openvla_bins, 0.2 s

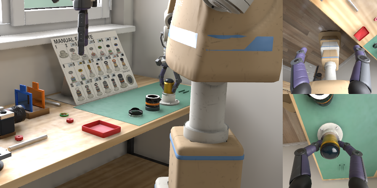R 120 -24 1924, -3 96 26, -69 -21 69, 36, tips 0 -26 145, 0 26 146. L -155 -130 1194, -3 96 26, -5 -26 96, 126, tips 0 75 146, 0 -74 147. Base. Camera 546, 3 -96 -26

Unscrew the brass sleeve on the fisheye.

128 128 128 130 81 116 43 128 128 128 128 128 128 128 128 128 128 128 128 255 128 128 128 128 128 128 128 128 128
